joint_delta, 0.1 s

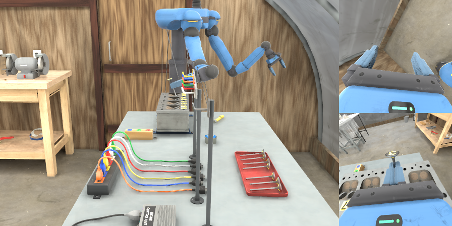R joints 57 55 45 -72 -102 -97, 233 -835 199, -86 -38 -34, -40 92 0, 4. L joints 2 26 111 -16 -107 124, 619 289 143, 47 27 -84, -58 -62 -52, 94. Torso joints 629. Base. Camera 1024 -2489 580, -42 86 -28, 90 44 0

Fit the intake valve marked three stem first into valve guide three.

R494501468505504531496 B500500500
